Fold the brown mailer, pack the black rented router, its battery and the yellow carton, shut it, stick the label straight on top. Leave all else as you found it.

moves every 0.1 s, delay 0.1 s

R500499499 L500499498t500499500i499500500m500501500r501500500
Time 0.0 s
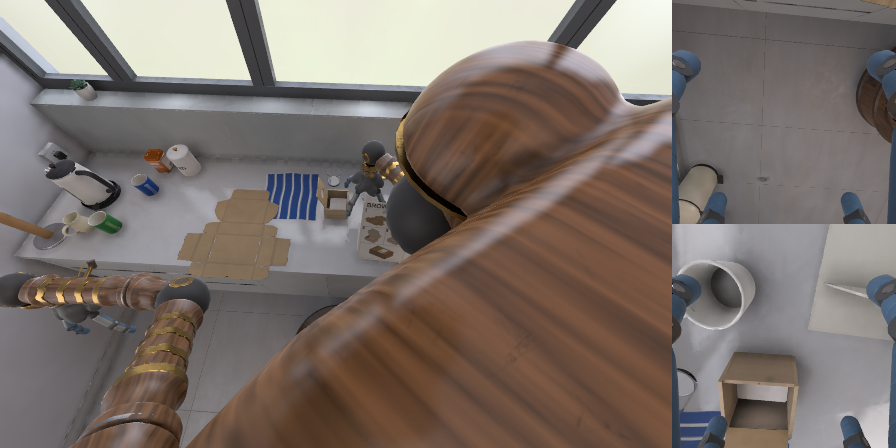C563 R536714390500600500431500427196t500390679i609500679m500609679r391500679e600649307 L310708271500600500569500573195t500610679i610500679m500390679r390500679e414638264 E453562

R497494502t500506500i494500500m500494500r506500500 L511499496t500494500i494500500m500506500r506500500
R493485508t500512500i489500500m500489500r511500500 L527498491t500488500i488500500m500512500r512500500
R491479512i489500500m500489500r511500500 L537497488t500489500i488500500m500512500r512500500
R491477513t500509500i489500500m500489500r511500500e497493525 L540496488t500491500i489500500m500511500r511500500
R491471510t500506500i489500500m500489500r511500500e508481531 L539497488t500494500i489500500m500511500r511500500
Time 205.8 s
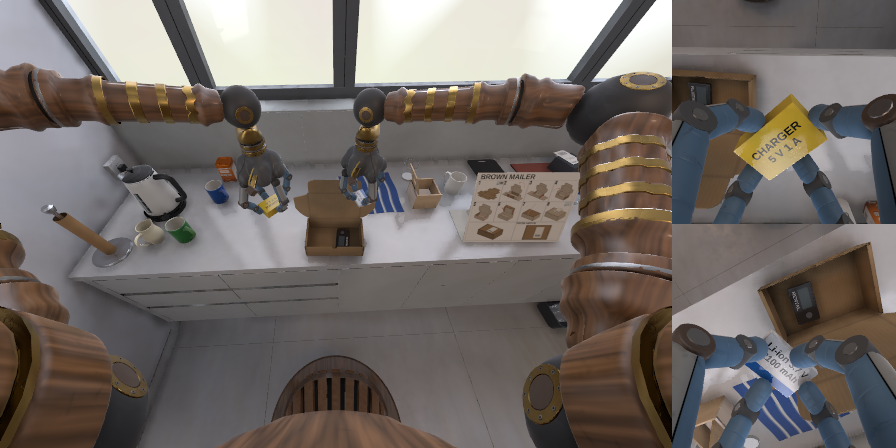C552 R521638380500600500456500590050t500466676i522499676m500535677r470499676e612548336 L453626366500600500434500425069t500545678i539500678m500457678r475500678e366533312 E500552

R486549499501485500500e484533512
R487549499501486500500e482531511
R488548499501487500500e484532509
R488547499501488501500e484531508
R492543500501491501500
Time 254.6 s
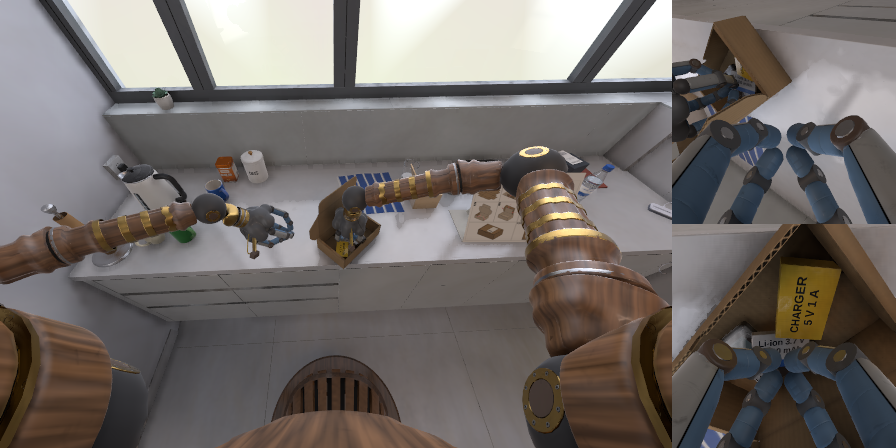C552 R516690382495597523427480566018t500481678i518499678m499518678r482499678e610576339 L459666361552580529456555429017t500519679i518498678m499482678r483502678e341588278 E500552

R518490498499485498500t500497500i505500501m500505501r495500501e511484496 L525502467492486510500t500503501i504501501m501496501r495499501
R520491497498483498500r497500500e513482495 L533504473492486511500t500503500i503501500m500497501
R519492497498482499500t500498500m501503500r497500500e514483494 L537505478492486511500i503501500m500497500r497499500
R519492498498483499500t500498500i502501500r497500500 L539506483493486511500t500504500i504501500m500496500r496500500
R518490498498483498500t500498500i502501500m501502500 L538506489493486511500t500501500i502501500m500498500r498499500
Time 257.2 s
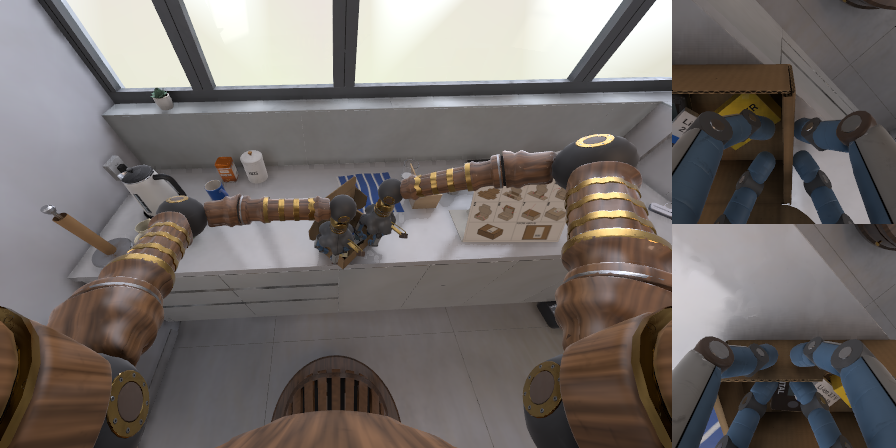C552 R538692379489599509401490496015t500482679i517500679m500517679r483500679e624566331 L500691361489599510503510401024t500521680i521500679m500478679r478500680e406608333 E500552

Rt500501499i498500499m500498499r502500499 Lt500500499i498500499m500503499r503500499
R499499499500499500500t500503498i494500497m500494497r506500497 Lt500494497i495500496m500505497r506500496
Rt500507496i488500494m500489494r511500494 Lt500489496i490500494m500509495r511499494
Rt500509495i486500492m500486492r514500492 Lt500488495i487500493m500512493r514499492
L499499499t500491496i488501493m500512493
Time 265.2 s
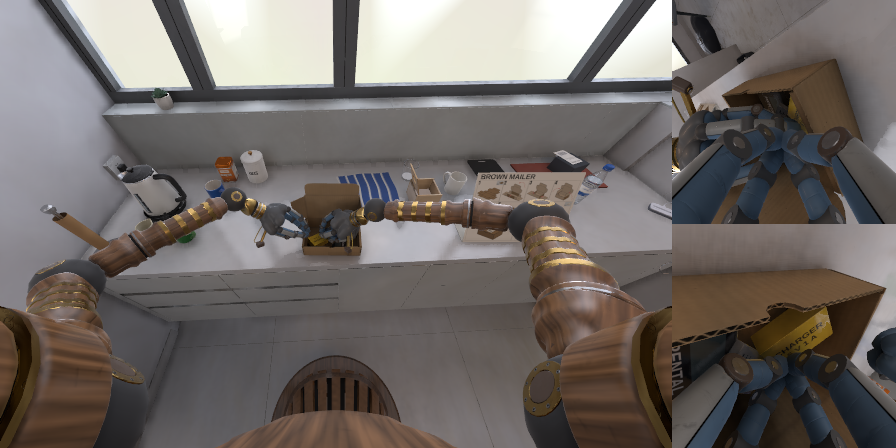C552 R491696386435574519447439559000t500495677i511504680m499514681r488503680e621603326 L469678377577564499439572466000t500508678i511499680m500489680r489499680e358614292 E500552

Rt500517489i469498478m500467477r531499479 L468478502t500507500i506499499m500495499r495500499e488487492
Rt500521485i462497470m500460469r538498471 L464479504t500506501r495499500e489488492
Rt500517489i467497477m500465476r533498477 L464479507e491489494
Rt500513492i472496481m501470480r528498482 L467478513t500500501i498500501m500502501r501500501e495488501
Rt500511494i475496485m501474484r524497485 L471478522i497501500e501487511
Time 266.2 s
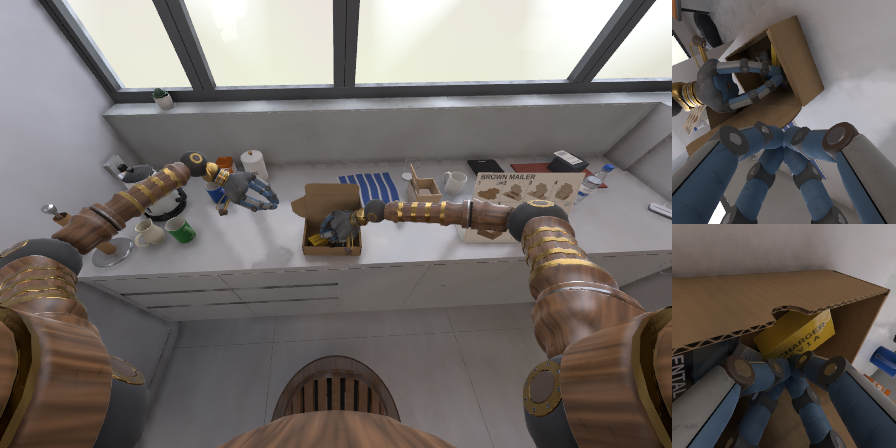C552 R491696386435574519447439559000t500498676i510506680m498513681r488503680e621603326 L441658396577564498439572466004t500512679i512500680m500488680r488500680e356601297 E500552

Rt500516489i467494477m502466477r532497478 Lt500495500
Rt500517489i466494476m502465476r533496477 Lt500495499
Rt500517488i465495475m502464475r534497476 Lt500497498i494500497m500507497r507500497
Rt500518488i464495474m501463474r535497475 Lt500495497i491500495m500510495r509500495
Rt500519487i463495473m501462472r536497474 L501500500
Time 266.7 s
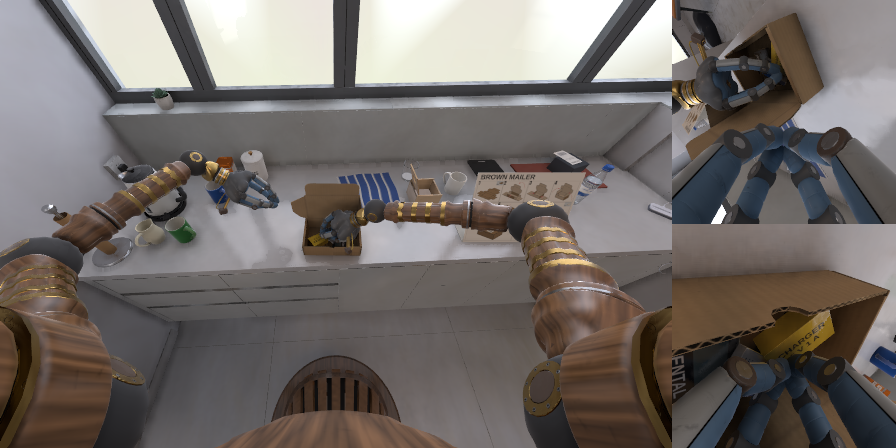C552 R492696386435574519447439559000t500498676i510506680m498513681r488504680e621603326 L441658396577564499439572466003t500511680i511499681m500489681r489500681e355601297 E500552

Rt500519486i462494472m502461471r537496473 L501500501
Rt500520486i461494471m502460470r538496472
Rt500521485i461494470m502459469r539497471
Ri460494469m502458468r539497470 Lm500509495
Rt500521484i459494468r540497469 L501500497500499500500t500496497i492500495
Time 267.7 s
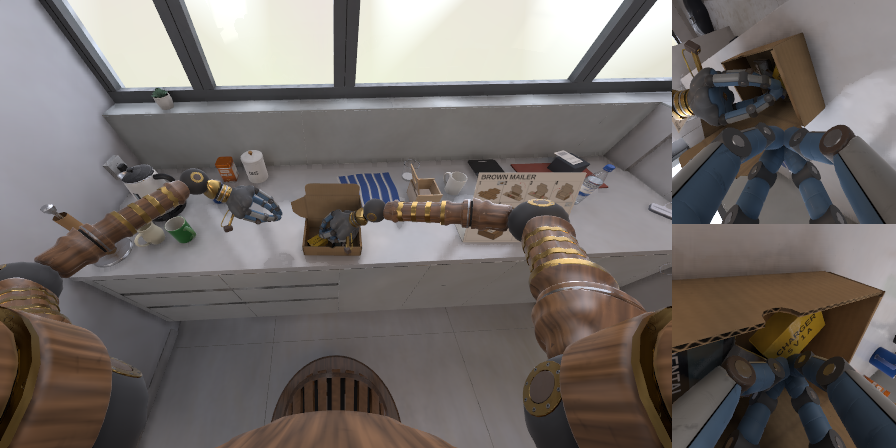C552 R490694385436574519447439559000t500497677i510505680m498512681r489503680e621603326 L449668378576564509445572458002t500511679i511500680m500489680r489500680e349607281 E500552

R495488495 L528518473500495500500m500507496e499511487
R490492493499496500500 L534518483500497500500r507501496e505511500
R485494491498491499500 L536516490e510510511
R483496491497487499500t500521485i462496471m501461471r537498472 L536515494e512509516
R483498491496486500500t500515490i470496479m501469479r529498480 L533514496e512508517
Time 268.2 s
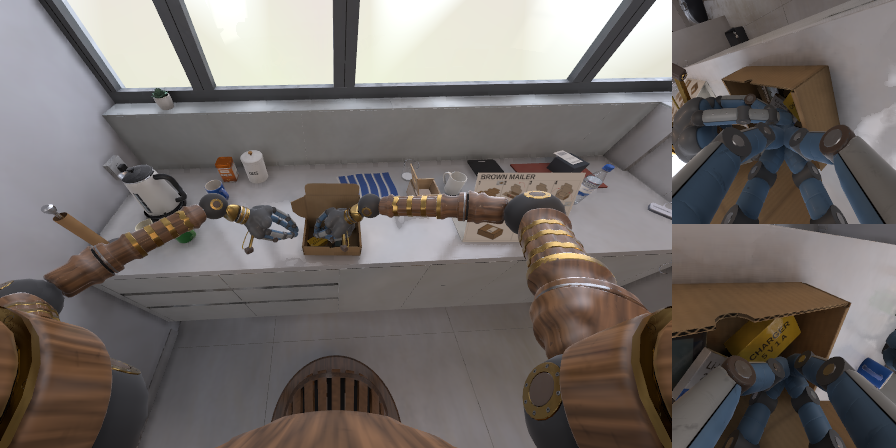C552 R484691381435575509440441554000t500497677i510505680m498512681r489503680e616599330 L465676372576564512446572456002t500511679i511500680m500489680r489500680e351612280 E500552

R489503493498490500500t500509494i479497487m500478486r520499487 L523513496
R496509495t500502497i488497493m500487492r511499493 L510511497t500496497i494501496
R500509498t500499499i494498496m499492495r506499496 L502510498
R501507499m500493495r506500496 L501509499m500506496
R501506499m500493496r506501497 L501509499t500496498r506501496
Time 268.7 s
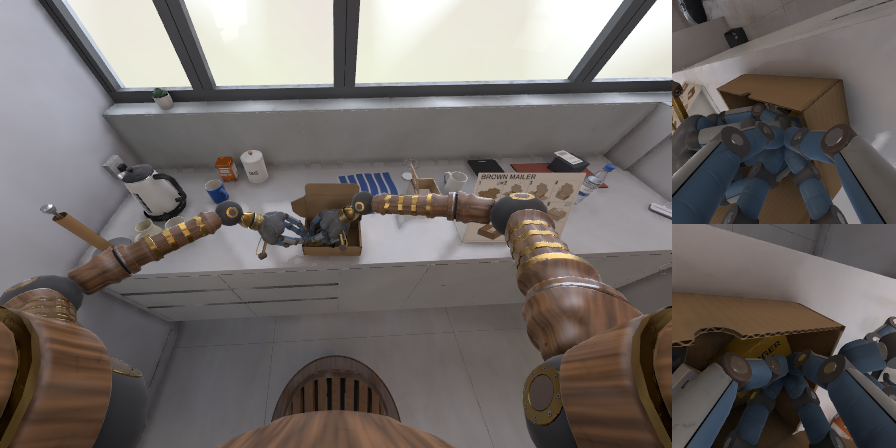C552 R481695379434575502435442549000t500493677i512503680m498512680r487501680e612603331 L471683371576564512446572456003t500512679i512501680m500489680r489501680e354616283 E500552

R501506499 L501509499i494501497
R504504499r506500497 L500506499
R506504500499500500500t500501499i493499496m500493496e500502499 Lt500491495i483502490m500518489r517502490
R508503501r505498497e501501499 Lt500483488i470502478m500531477r530502478
R510503502 Lt500478483i463502470m501538469r537502470
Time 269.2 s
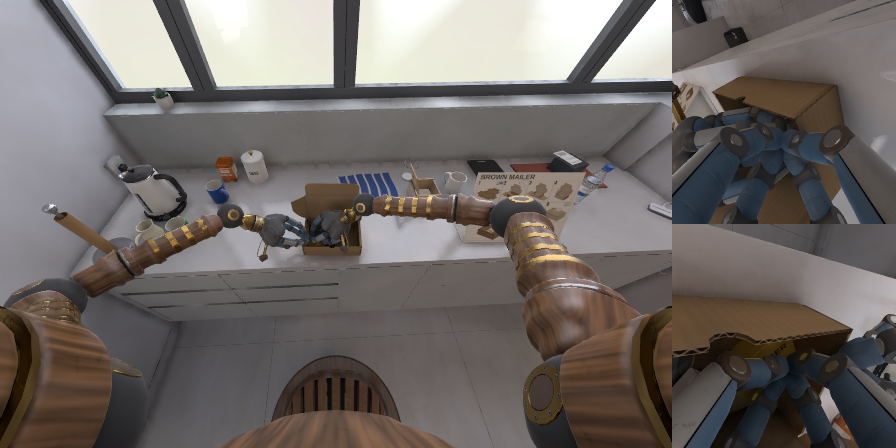C552 R483696380434575501435442550000t500493677i512504680m499513680r488504679e613604330 L471685371576564512446572456000t500507676i510499679m500490679r490499679e355617283 E500552

R511502501m500493496 Lt500483487i470502477m501531476r530502477
R510501501t500504498i488499494m500488493r509497495 Lt500507502i504501501m501497500r496502501
R506496501t500514492i473498483m500473483r523497485 Lt500505502i502501501m500499500r498501501
R502489500t500519488i466498476m500466476r531497478 Lt500505502i502501501m500499500r498501501
R500484500t500514492i474498483m501474483r525498484 Lt500506503m499500500r499501501
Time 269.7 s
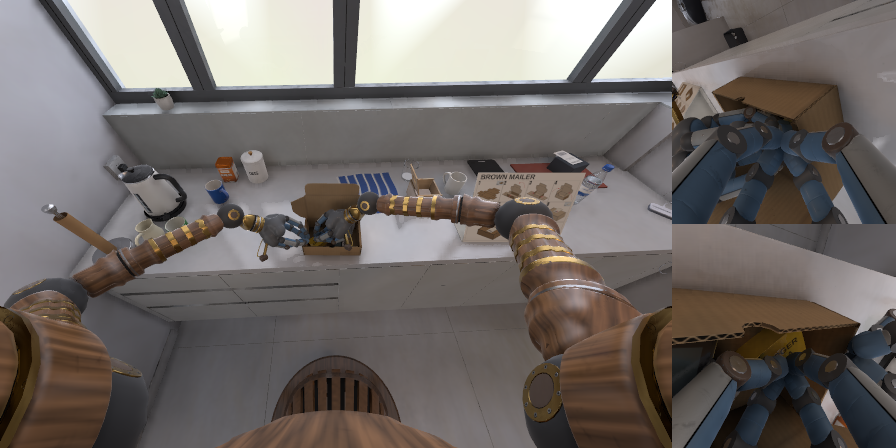C552 R485693381434575501435442550000t500495676i510503680m499511679r488502679e615603329 L471685371576564512446572456002t500508675i514499680m500487679r487499680e354617282 E500552

R501483501500501498500t500501498i490498493m501490493r510499494 Lt500506503m500501500r500501500
R508485501501504493500t500492501i503498498m501502499r498498499e499468512 Lt500505503i498501500r502501500
R515489500503506487500t500493502i502498499m501502500r499499500e494452518 Lt500506502i497501497m500502497r502501497
R519492500503508484500t500494502i502499500r499499500e491450517 Lt500497497i482501488m500517488r517501488
R520494500503509484500t500499501i498499500m500499500r502500500e487456515 Lt500487491i470501477m500530477r530501477
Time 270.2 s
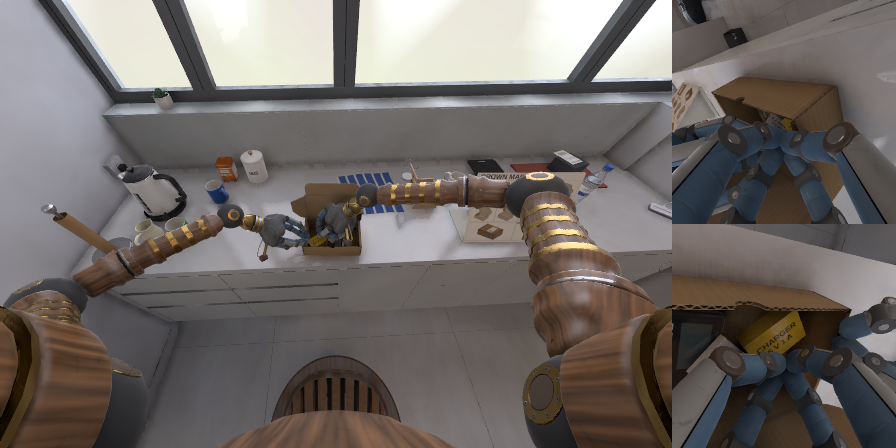C552 R491687382448585509431452554006t500488678i514501679m500513679r486500679e614584335 L471685371576564512446572456000t500508674i512499678m500488677r488499678e354617282 E500552

R520494500503508484500t500504501i495500500m500495500r505500500 Lt500484488i465501473m500534474r535501473
R521494500502508483500i494500500r505500500 Lr534501475
R521495500502509483500t500504500i494500499m501494500r506500499 L501500499t500485490m500532476
R521496501503509483500t500503498i494500497m501495497r506500497
R520496500503509483500t500506496i491500495m501491495r509500495 Lt500484490
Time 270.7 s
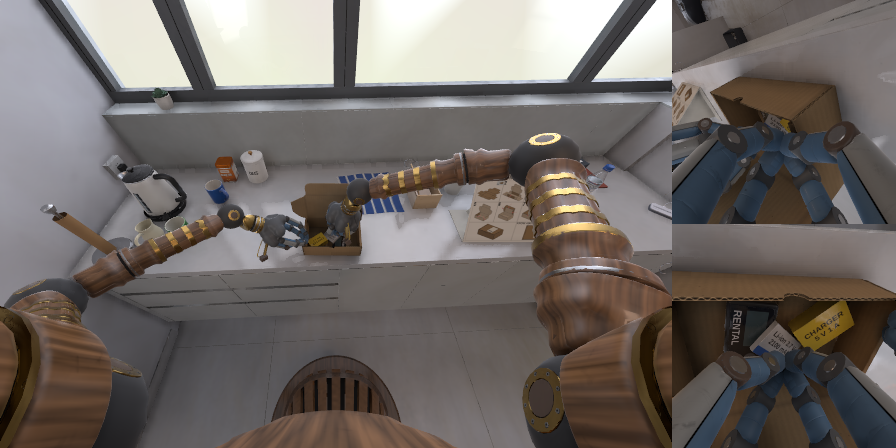C552 R504685383478595520429470564003t500489680i512501681m500511681r488500681e607568341 L471685371576564512446572456000t500507673i511499677m500491676r490499677e355617282 E500552

R519496501503508483500t500506497e474481510 L501500499
R513497500502505489500m500492496e479487508 Li466501474r534501474e501498504
R505498499500502495500i492500496r508500496e489497504 Li465501474m500533475
Rt500505497e495501502 Le502499503
Ri492499496m500493496
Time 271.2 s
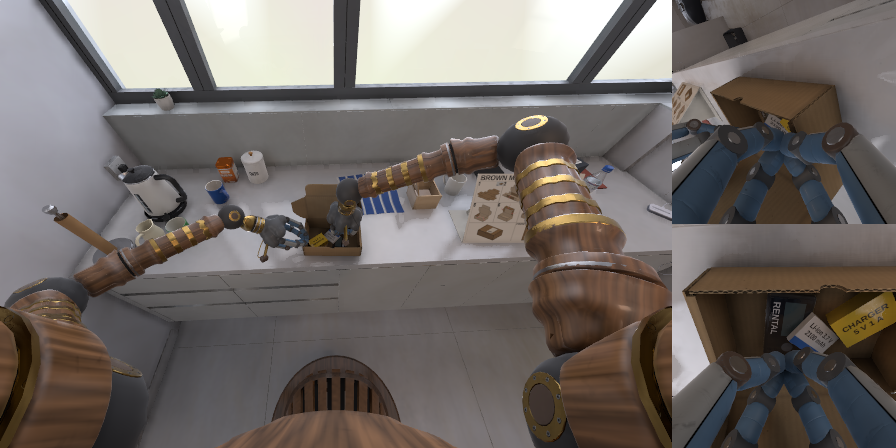C552 R510684383496597524430480569002t500490680i512501680m500511680r488500680e600563343 L471686371576564512446572456000t500506673i511499678m500490677r490499677e355616283 E500552

hold
Rt500504497
hold
R501501499i493499496r507500496
hold
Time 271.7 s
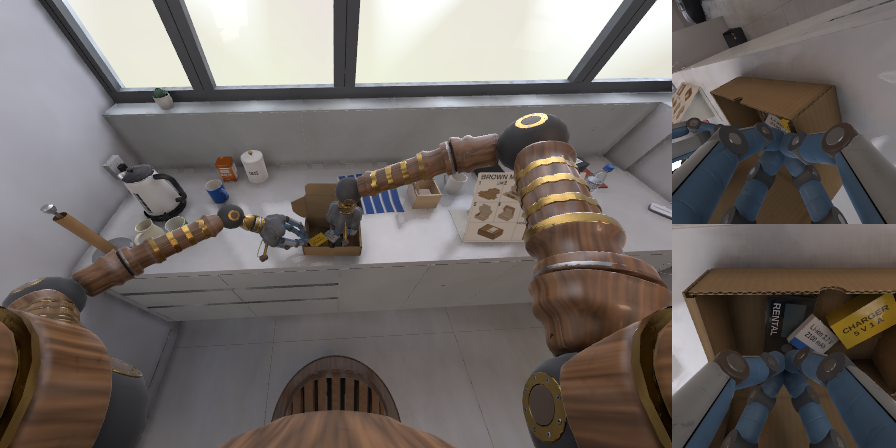C552 R510684383496597524430480569002t500489679i511500680m500511680r488500680e599563343 L471685371576564512446572456000t500506674i511499678m500491677r490499677e354616282 E500552

R501501500
hold
hold
hold
R504505494493500501500m501494496 L501495499t500507505i502501501m500497502r498501501
R506511489486499502500 L501490499t500508504i499501499m500499500r500501500
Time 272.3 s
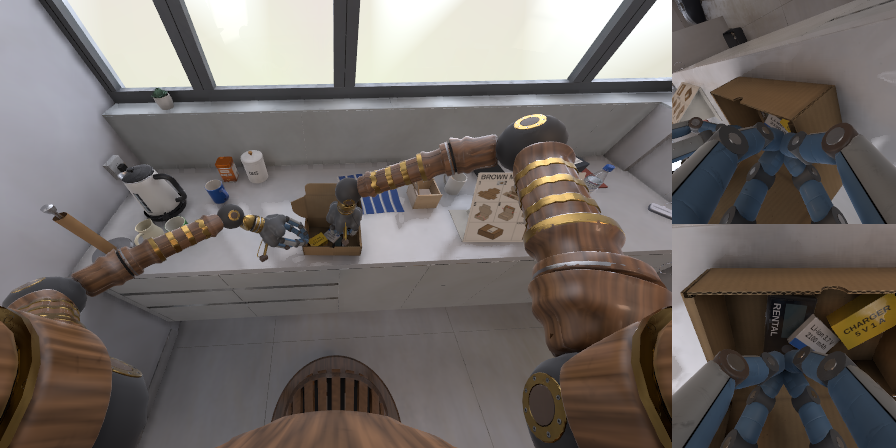C552 R510685383496597522430481569002t500489679i512500680m500511680r488500680e600564343 L471685371576564512446572456000t500506674i511499678m500491677r489499677e354616283 E500552

R506514487483499503500 L501489499500499501500t500507504i500501500m500498501r500501500
R505514488484499503500t500504498e502520499 L501490498499499502500t500506502i501500499m500497500r499500499
R504516492489499502500e498517500 L501492497499499503500t500505502i505500500m500494501r495500500
R502517496495500500500i494499496r506500497e494518501 L501494497498498505500i504500500m500495501r496500500
R501515497m500494497e494515501 L500496496497497507500t500505501i507500501m500493501r493500501
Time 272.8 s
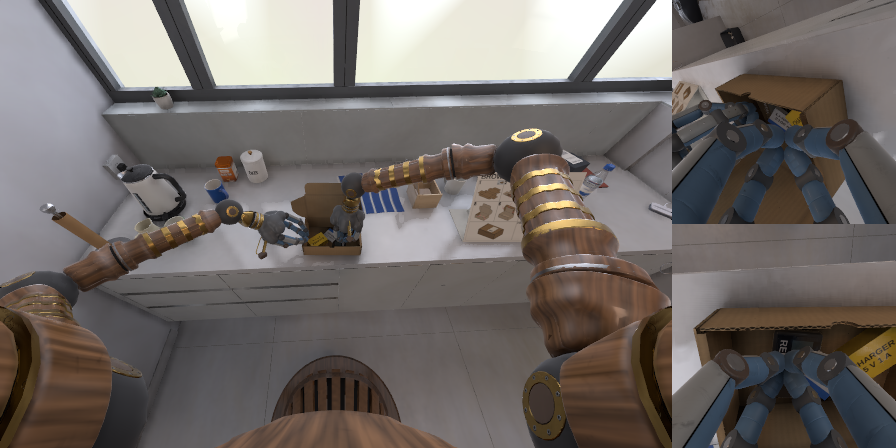C552 R512694377492600497429497571002t500489679i512500680m500511679r488500680e601573342 L471681370572568513444568453013t500517679i516500679m500484679r484500678e352610285 E500552

R501512498500500500500e497511500 L501498495498497508500t500502500i503500500m500497500r497500500
R501508499e498507500 L501498495498497508500t500506500i506500500m500494500r494500500
R501506499 L501498495497497509500t500502500i502500500m500498500r498500500
R501507499 L501499495497497509500t500507500i507500500m500493500r493500500
R501509498t500503498m500495497 L501500495497496509500t500502500i503500500m500497500r497500500
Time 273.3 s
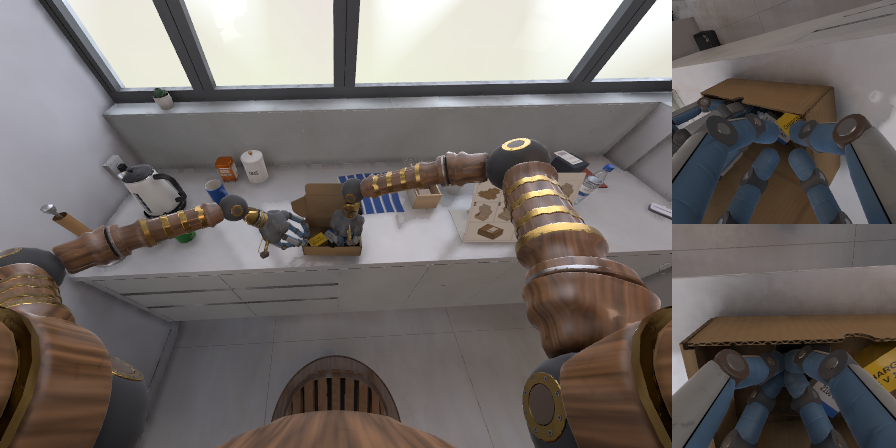C552 R512698377492600497429497571002t500489679i512500680m500511679r489500679e600575343 L470680369561578513438558447023t500522679i521500679m500479679r479500679e352597294 E500552

R500512498t500508495i487499493m500488493r510501494 L500500496497496509500t500507500i507500500m500493500r493500500
R500514498t500518489i473499483m500475483r524500484 L501500496496497509500t500502500i503500500m500497500r497500500e507482519
Rt500526482i462500471m499463472r536500473 L501500496496497509500t500506500i507500500m500493500r493500500e509482520
Rt500526482i461500470m500463471r537500472 L501500496497497509500t500502500i503500500m500497500r497500500e508483518
Rm500463472 L501499496497496508500t500507500i507500500m500493500r493500500
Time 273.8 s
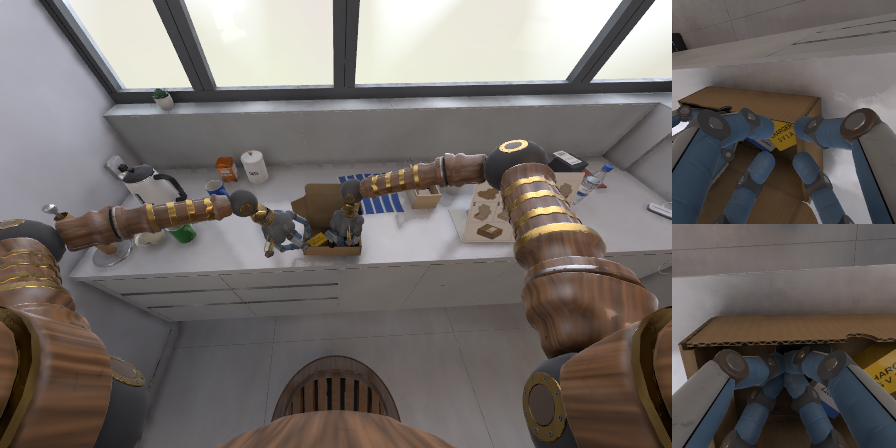C552 R512699378493600497429497571000t500491678i510500679m500509678r491500678e599576344 L469681367546588511433543440038t500529679i529500679m500472678r471500678e355588303 E500552

Rt500526483i462500471 L501499496497496509500t500502500i502500500m500498500r498500500
Rt500499501i498500500m500500501r500500501 L501499496497497509500t500507500i507500500m500493500r493500500
Rt500502501i496500500m500497501r503500501 L501499496497497509500t500502500i503500500m500497500r497500500
Rt500503501 L500500496497496509500t500507500i507500500m500493500r493500500
R501514497t500504498i492500496m500493497r506500497 L501500496496497509500t500502500i503500500m500497500r497500500
